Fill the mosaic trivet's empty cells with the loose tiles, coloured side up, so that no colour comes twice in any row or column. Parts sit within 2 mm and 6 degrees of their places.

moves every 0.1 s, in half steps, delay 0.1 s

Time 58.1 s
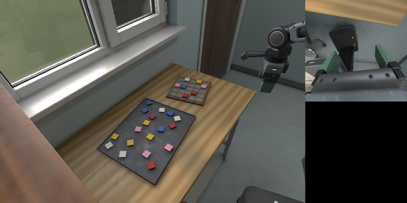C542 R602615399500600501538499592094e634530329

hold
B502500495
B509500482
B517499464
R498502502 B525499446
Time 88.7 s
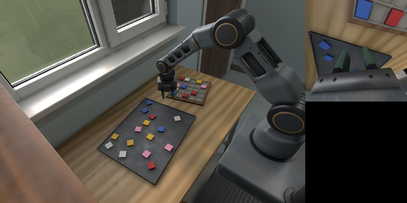C542 R502653429500600501600500507037e553551386

R465500418500462500500
R465500420498462500500
R465500420498462500500
R465502418500460500500
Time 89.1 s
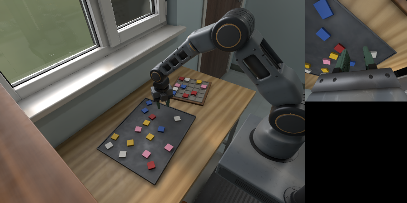C542 R495653414500600500595500531037e550549378

R465502418500462500500
R465502418500462500500
R465506420498462500500
R465510422498460500500
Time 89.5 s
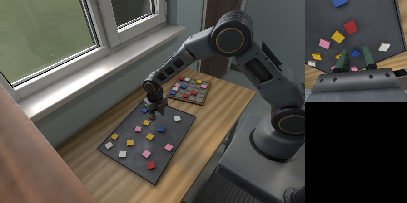C542 R487654394500600500581500559037e546549370

R467516426500462500500
R472524438500468500500
R479528451498474500500
R486528471498482500500
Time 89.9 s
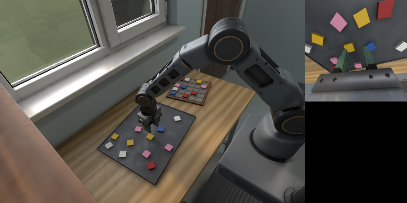C542 R481657382500600500566500575037e541552365

R495522486500490500500
R500512496
hold
R500500500
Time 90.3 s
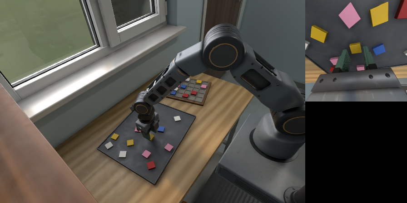C542 R480661379500600500561500579037e540553364

hold
R498502500
R498510502
R496520502500502502500
R496522502
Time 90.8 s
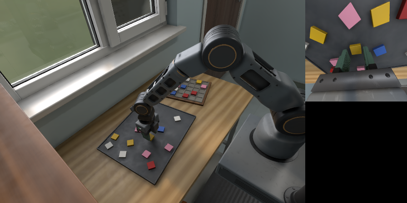C542 R479664379500600500561500579037e539555364

R498518500
R500512500
R500506500
hold
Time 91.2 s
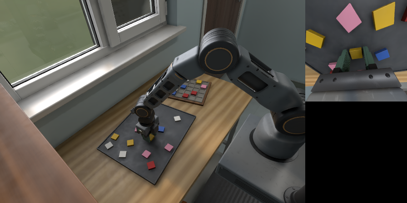C542 R479666379500600500562500579037e537556365

hold
R500500500500500500488
hold
hold
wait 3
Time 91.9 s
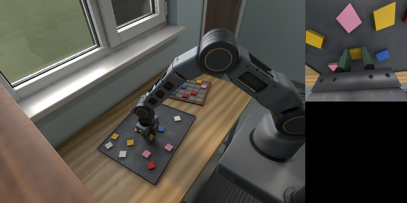C542 R479666379499600500562500579029e537556365

hold
R500500500500500500495
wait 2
R502490500
R502476502
R509456509500498500500
R519446519
